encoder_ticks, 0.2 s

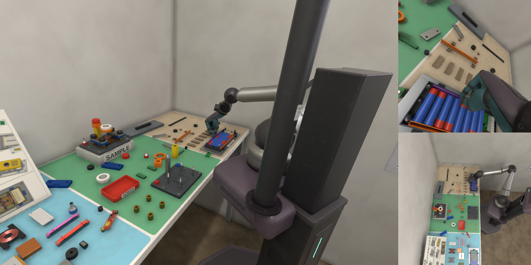R joints 76 73 84 114 -83 53 15, 482 -84 41, -17 -8 -98, 90 39 -19, 0, tips 12 41 124, 17 51 125, 6 44 69, -10 41 61, -22 40 55. Torso joints 617. Base. Camera -301 518 487, 77 -50 -41, -52 -85 6
2911,2873,3009,3340,1106,2648,2216,0,12,41,124,17,51,125,6,44,69,-10,41,61,-22,40,55,617,0,0,2048

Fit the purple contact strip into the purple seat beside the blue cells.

2913,2872,3012,3338,1114,2651,2210,0,16,48,122,18,44,123,6,44,68,-10,41,61,-21,40,56,617,0,0,2048
